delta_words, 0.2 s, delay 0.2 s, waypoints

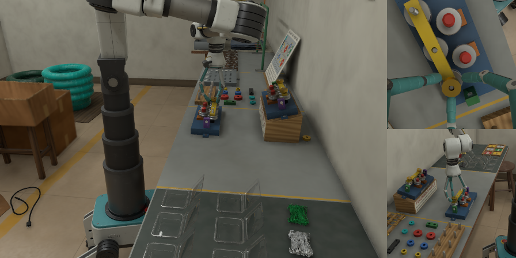R 91 461 1287, 1 100 0, -46 0 89, 36, tips 0 -24 199, 21 12 199, -21 12 199. Base. Camera 544, 0 42 91, 100 0 0

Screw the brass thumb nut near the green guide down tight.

R right 1 ccw 60 close 1t500500500i500500500m501500500 B500500500
